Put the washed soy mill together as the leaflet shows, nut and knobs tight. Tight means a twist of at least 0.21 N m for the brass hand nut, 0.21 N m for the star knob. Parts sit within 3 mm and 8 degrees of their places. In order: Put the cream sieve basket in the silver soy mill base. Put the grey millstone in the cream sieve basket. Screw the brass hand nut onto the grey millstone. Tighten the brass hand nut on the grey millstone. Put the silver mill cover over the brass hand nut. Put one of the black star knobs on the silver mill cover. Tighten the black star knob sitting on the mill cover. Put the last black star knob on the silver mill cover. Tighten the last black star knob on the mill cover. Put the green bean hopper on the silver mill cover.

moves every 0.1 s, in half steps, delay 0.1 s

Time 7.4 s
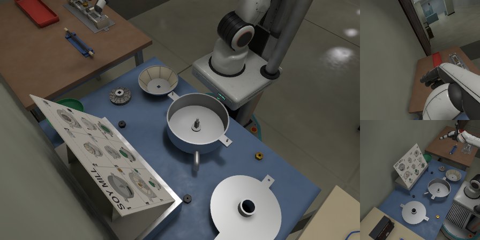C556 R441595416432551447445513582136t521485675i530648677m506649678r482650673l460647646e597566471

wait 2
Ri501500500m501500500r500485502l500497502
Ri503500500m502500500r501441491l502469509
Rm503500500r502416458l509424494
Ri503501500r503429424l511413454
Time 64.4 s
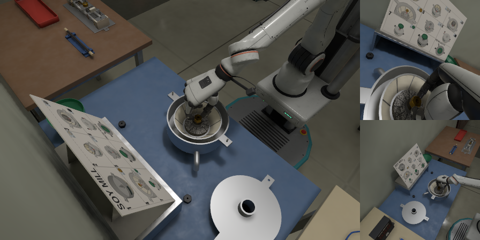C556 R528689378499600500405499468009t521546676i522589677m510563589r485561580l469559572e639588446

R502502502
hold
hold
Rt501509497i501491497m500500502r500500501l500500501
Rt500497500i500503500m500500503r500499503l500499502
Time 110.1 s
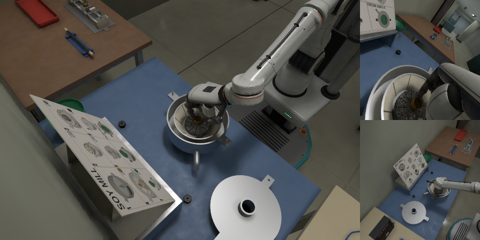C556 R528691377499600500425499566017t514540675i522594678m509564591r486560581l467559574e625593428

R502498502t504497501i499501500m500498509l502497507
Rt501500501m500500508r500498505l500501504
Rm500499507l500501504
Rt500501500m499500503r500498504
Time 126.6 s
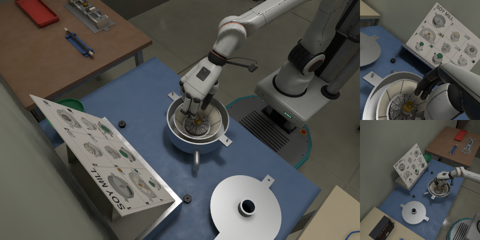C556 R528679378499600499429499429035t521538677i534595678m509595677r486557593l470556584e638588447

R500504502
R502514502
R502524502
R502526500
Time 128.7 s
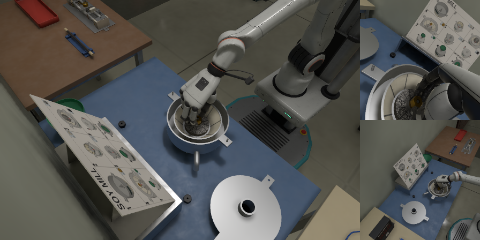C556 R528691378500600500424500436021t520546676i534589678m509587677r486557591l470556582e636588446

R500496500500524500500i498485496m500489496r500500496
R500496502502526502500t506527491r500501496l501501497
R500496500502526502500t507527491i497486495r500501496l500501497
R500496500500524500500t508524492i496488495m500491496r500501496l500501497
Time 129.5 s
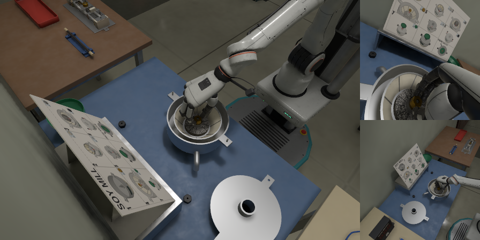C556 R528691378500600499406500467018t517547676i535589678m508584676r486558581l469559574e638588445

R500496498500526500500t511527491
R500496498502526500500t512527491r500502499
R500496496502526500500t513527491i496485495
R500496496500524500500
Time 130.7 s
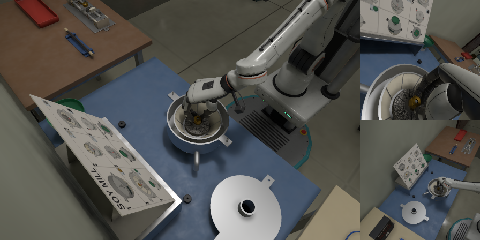C556 R528691379499600500402499520013t514549675i534588678m509580675r486561579l469560572e635589440

R499496492500510498500
R499496492500510500500
R499496490500508500500
R499496490498506500500
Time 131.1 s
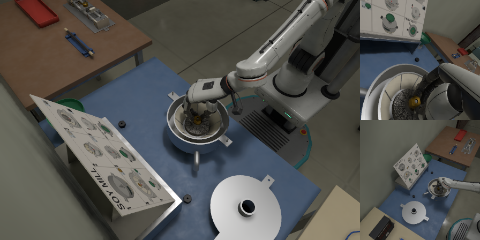C556 R528691379499600500404499528013t514550675i534588678m509580674r486561579l469560572e633589438

Rt522526490i496482493m499499500
R500500500500500500500
hold
Rt521525491i497482494m500497498
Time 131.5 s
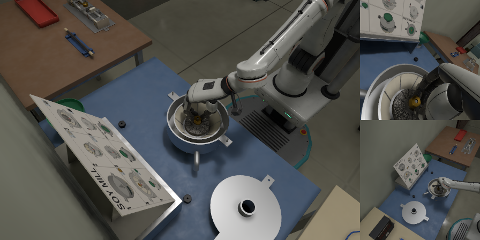C556 R528691379499600500404499528013t514550675i533589678m508579674r486561579l469560572e634589438

hold
R497498492500500500500
R497498490500502500500t518524492
R497498486498508500500
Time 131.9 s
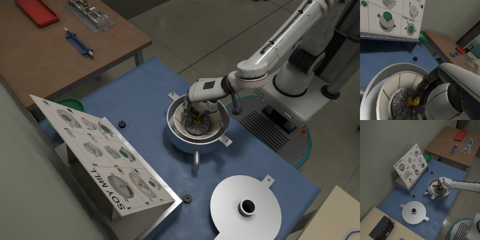C556 R529691380499600501404499529011t518550675i533589678m508577673r486561579l469560572e634589438

R497498484498514500500t506523492i499486496
R497498484498520500500
R497498486498524500500
R497498488500522498500
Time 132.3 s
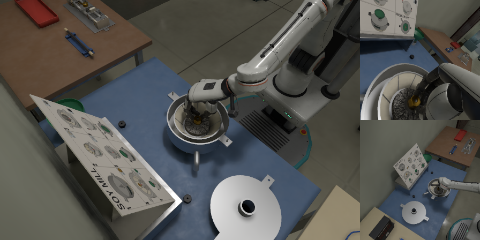C556 R529691379499600500409499541009t512552674i534589678m508577673r486561579l469560572e632590436

R497498490500522498500t512523492i498484495m500497500
R497498490500522500500
R497498490498522500500
R497498490498522500500
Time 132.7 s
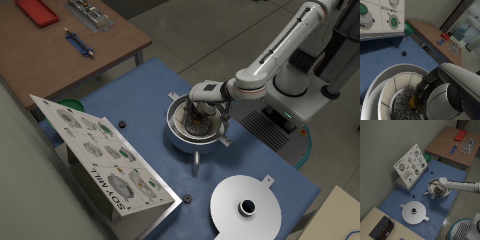C556 R529691378499600500417499556007t509554673i535588678m508576673r486561579l469560572e629591432

R497498492500522498500t514523493i497484496m500497499
R497496492500522498500
R497498492500520498500
R497498492t516522494i496484495m500495499
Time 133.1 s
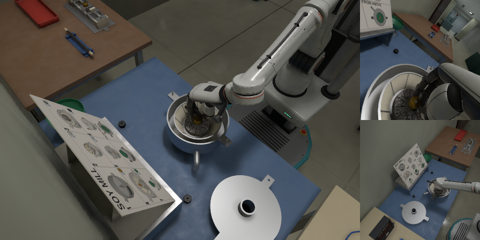C556 R529691378499600500428499569004t507556673i535586678m508576674r486561579l469560572e626593429

Rt516520495
R497498492498500500500t516518495i497485495m500496499
Rt516516496i497486496m500497499
Rt516513497i498487496m500498499
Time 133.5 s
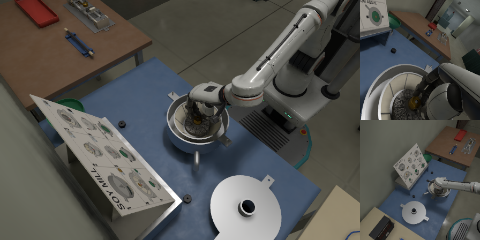C556 R529691378499600500430499572004t506556673i535586679m508576675r486561579l469560572e625594428

Rt514512498i497488497m501499500
R496498494t512504499i498494498m501505501r500499502l501498503
R496496494t513489502i499504499m501513502r500497509l501498505
Rt513482503i500508499r500495510l501497511
R498498494500500498500t513483503i500511500m500515502r500498510l500498506
Rt509489501i500508500m500511501r500499506
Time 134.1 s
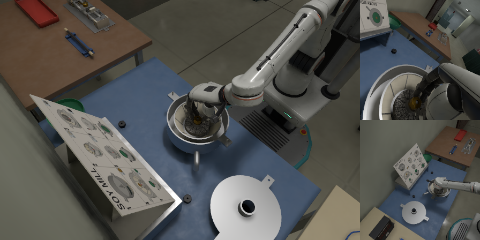C556 R528691377499600500430499571024t515543676i534590678m509587677r486558587l469557578e625594427

R502500502t503495500m500507501l500500503
Rt501500500i499500500m500502500r500500502l501500502
Rt499502500l501500503
hold
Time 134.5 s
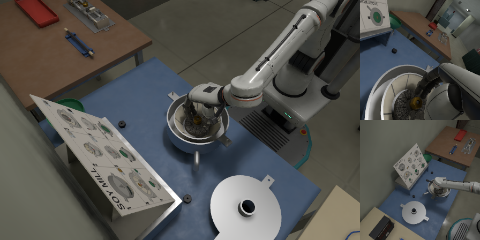C556 R528691377500600500430500572042t522534677i534598678m509597678r486557593l469556583e624594427

R502498504
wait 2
Rt499501500i500499500
Rm500499500
R502498502500498500500
R502498502500490500500
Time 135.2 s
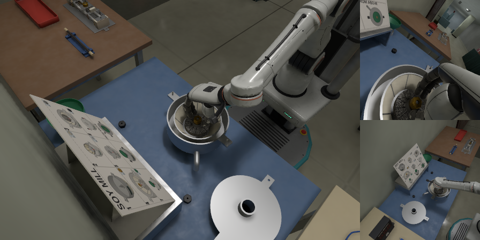C556 R528691377500600500430500571039t521537677i533596678m509597678r486557594l470556584e624594427

R502498502500484500500
R502498502500476500500
R502496502498466500500
R502498504498464500500
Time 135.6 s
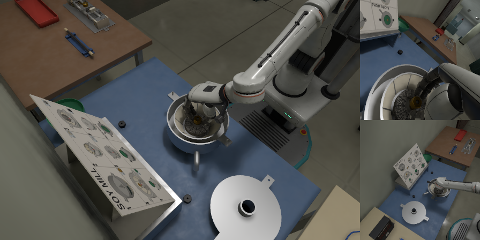C556 R529691377500600501420500560038t521537677i533596678m509596678r486557594l470556584e626593430

R500496504498464502500
R502498502498464502500
R502496502500464502500
R502496502500464502500
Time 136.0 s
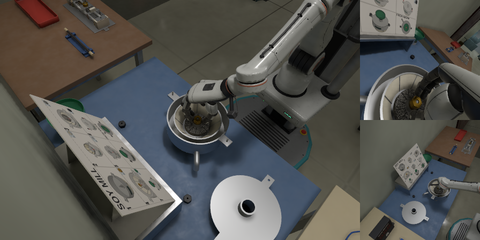C556 R528691378500600500405500532038t521537677i533596678m509596678r486557594l470556584e632590437

R500496502498462500500
R500498502498464500500
R500498504498464502500
R502498502498464500500
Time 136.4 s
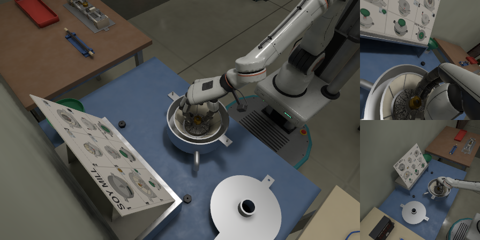C556 R528691378500600501400500504038t521537677i533596678m509596678r486557594l470556584e636588442

R502498502498464500500
R502498502498464500500
R502496504498464500500
R500496502498466500500
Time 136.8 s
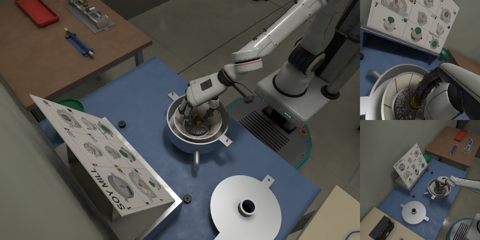C556 R529691378500600501402500480038t521537677i533596678m509596678r486557594l470556584e638588444

R500498502498468500500
R500500502498468500500
R500498502498470500500
R500498502498472500500
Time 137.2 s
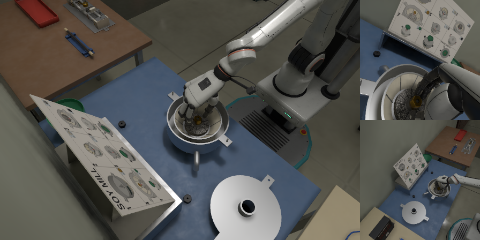C556 R528690378500600501410500456038t521537677i533596678m509596678r486557594l470556584e638588446

R500498502498472500500
R502500502498472500500
R502500502498470500500
R502498500498468498500
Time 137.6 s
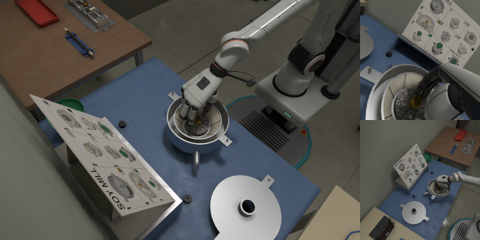C556 R528690378499600500422500438038t521537677i533596678m509596678r486557594l470556584e637588446

R500498500500468498500
R500498502500468500500
R500498502498470500500
R500498500498478498500
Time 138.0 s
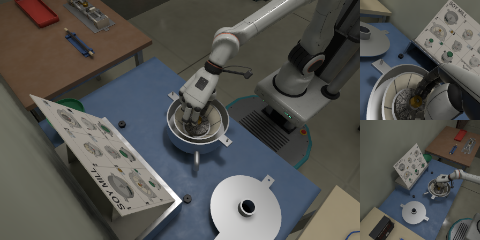C556 R528690378499600501439500421038t521537677i533596678m509596678r486557594l470556584e634588445

R500498500498484498500
hold
hold
R502500502
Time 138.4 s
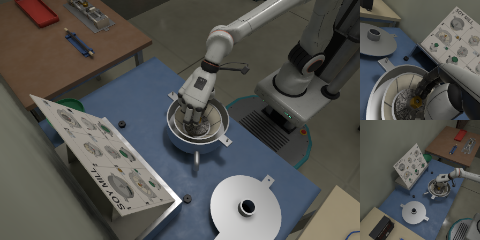C556 R528690378500600500447500415038t521537677i533596678m509596678r486557594l470556584e631589445

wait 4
R502500500
hold
hold
hold
R500498500t500506500i500494500m500495500
R500498500500502500500t500512500i500488500m500489500
R500498500500504500500t500513500i500487500m500488500
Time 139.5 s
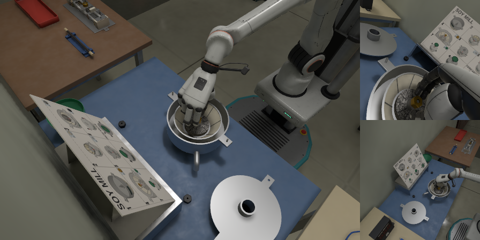C556 R528690378500600500447500415033t521540677i533593678m509594678r486557594l470556584e631589445

R502498502500504500500t500508500i500497499
R502500504500506500500t501506498i499496498m500499498r500500499l500500499
R504500504500508500500t502516494i498491496m499494496r500500496l500500496
R502500502500512500500t503525490i497484495m499489494l501501496
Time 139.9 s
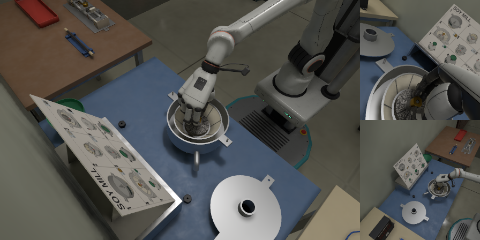C556 R528690378500600500443500418022t521546677i534591679m509589678r486557593l470556584e631589445

R502498500500520500500r500500496l501501496
R502496500500524502500t504526491i497482495m500487495r500500496l501501497
R502496502500524502500t505519494i498485496m500490497r500500496l501501497
R500496502500524500500t506518495i498487496m500491497r500501496l500501497
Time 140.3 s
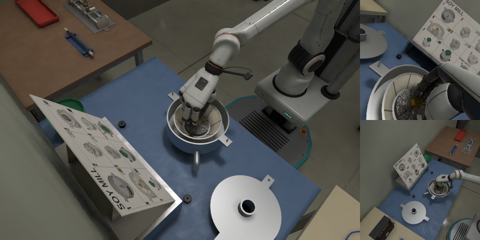C556 R528691377500600499430499428019t518547676i535589679m509588677r486557587l470557578e635588446

R500498502502526500500t507519494i497486496r500501496l500501497
R502498502502526500500t508523493i496485496m500490496r500501496l500501497
R504498500502524500500t508526491i496484494m500489495r499501496l500501497
R502498502502518500500t510527491i496483494l500501497
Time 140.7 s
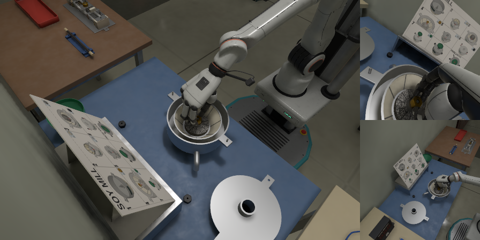C556 R528691378500600499419500441019t517547676i535589679m509587677r486558583l470558575e636588446

R502498502502512500500m499488495r499502498
R502496502500510500500t512527491r500502498
R502498502500508500500
R502498502502508500500t513527491r500502499
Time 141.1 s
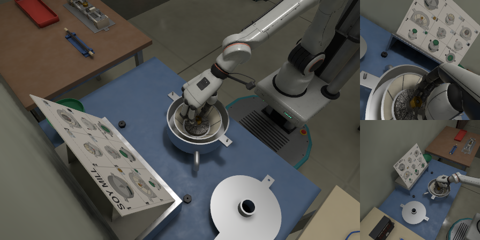C556 R528691378500600499414500448019t516547676i535588678m508586677r486560580l469559572e637588446

R502496502502510500500
R502496502500510500500
R502498500500510500500t514527491i496482494m500491496
R502498500500510500500
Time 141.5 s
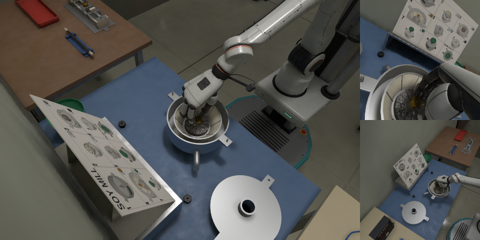C556 R528691378500600500412500453018t516548676i535589678m508585677r486561580l469559572e638588446

R502498502500498500500
Rt515527490
hold
hold
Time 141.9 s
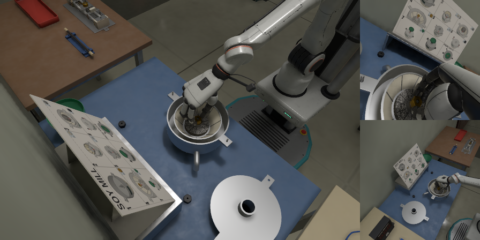C556 R528691378500600500412500453019t521547676i535589679m508585677r486561580l469559572e638588446

hold
R500498500500508500500
R498498498500516500500
R498498498500522500500
R498498500500524502500
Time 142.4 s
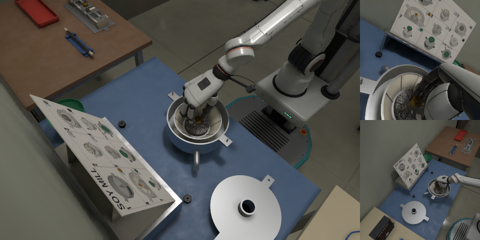C556 R528691378500600499409500457019t521546676i535588678m508585677r486561580l469559572e638588446

R498498500502526502500
R498498500502526500500
R498498500500524500500
R498498498500524500500
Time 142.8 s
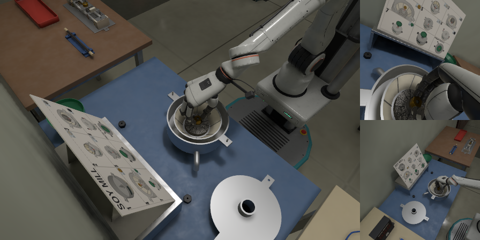C556 R528691378500600500403500474019t520546676i534588678m508584676r486561580l469559572e638588445

R500498498502526500500
R500498498502526500500
R498498498500524500500
R498498496500522500500m500494497
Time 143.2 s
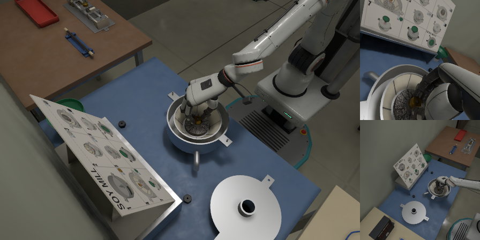C556 R528691378500600500400500491018t518546676i534588678m508584676r486561580l469559572e637588443

R498498496500516500500
Rt515529491i496482494
hold
R500500500500500500500t517529490m500494498
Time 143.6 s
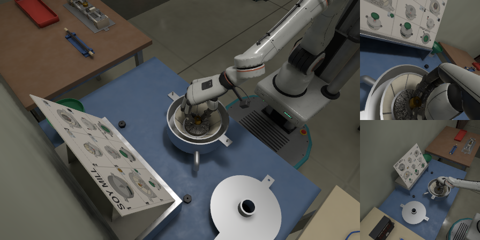C556 R528691378500600499400500502018t516546676i534588678m508584676r486561580l469559572e636588442

hold
R500500500
Rt517529490i496481493
hold
Rt514526491i496482494m500494498
R500498500t508512497i498492498m500497499
Rt500499500i500501500m500501500
Ri500501500
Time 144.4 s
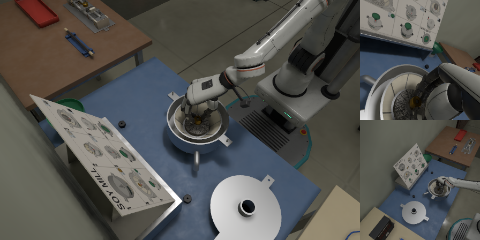C556 R528690378500600499400500501019t517546676i534589679m508584677r486561580l469559572e637588443

R500498500t501498500i500502500m500502500
Rt501498500i500502500m500502500
Rt501497500i500503500m500504500
Rt503491500i499508499m500512500r500499502l501498505
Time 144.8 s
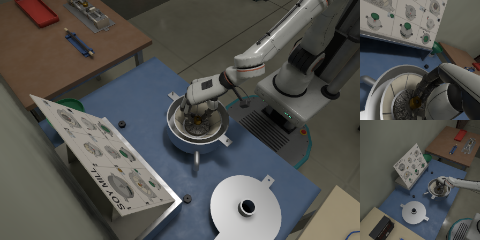C556 R528690378500600499400500502025t516543676i535592679m508587677r486561580l469559572e637588442

Rt503496500i499503499m501507501l500498505
R500496502t503493500i499506499m501510501r500497508
R500486502t502490500i500509500m501510501r500498505l501498506
R502466502t502485500i500514500m500515500l501499506
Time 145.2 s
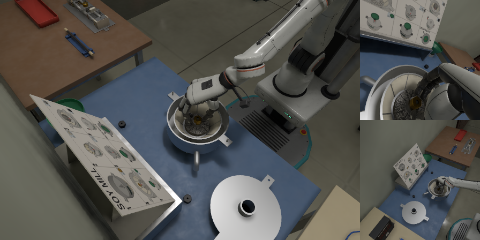C556 R528690378500600499400500502041t520536676i533598678m509598678r486558585l469557577e637588442

R507448490498496500500t501485500i500514500m500514500r500500503l501499506
R514440465496490500500l500500503
R524446439492484499500r500500503l501500502
R533460420488478499500r500500503
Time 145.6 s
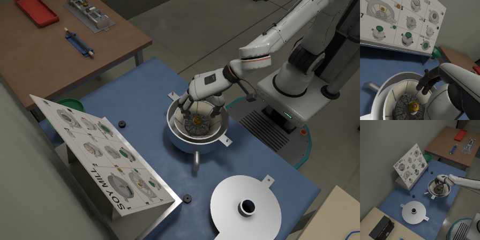C556 R531678370500600496400500495073t521519676i534614678m509613678r486558590l469556584e640588444

R538474410486474499500r500500503
R538480406486474497500r500500503
R538480404484474497500r500499502
R538478404484474497500
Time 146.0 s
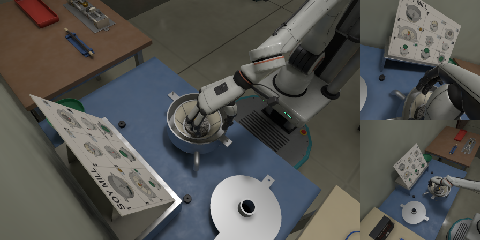C556 R539674352502599489402500478074t521519676i533614678m509614678r486558593l470556584e640588443

R538478406484474495500
R536478404484474493500
R536480404484474493500
R538484402484472493500
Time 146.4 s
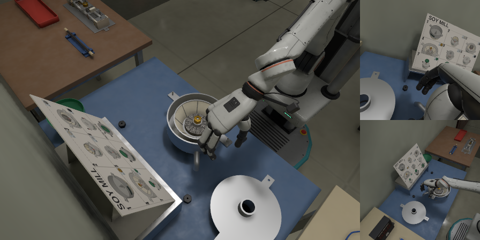C556 R547669331509598481408500460074t521519676i533614678m509614678r486557594l470556584e637589439

R538496408482472493500
R540514412483470491500
R541538421483468491500
R540560432483470489500
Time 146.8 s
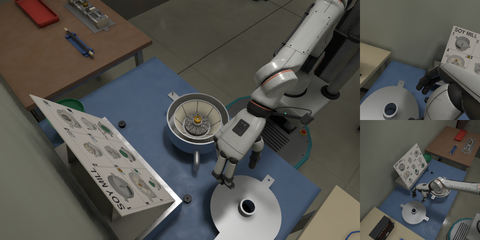C556 R557670311520595475420501440074t521519676i533614678m509614678r486557594l470556584e632591431

R537574450485474489500
R532578464487476489500
R526568478489482491500
R515548489490488493500
